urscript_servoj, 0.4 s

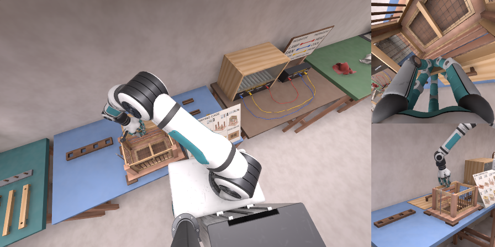R joints -48 54 86 -14 57 49, 452 362 196, -3 -34 -94, 99 14 -8, 17, tips 0 -10 144, 10 -2 147, 9 17 146, -9 18 146, -7 -1 151. Torso joints 893. Base. Camera 7 175 1004, 49 -10 -87, -19 -98 0
servoj([-0.8410, 0.9435, 1.4997, -0.2475, 0.9965, 0.8525])
rq_move(227)
set_thumb([0.000, -0.010, 0.144])
set_index([0.010, -0.002, 0.147])
set_middle([0.009, 0.017, 0.146])
set_ring([-0.009, 0.018, 0.146])
set_little([-0.007, -0.001, 0.151])
set_torso([0.893])
set_base([0.000, 0.000, 0.0000])

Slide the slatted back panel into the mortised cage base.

servoj([-0.8406, 0.9732, 1.4861, -0.2505, 0.9781, 0.8566])
rq_move(252)
set_thumb([0.000, -0.007, 0.143])
set_index([0.005, 0.000, 0.144])
set_middle([0.008, 0.012, 0.144])
set_ring([-0.008, 0.012, 0.144])
set_little([-0.002, 0.005, 0.147])
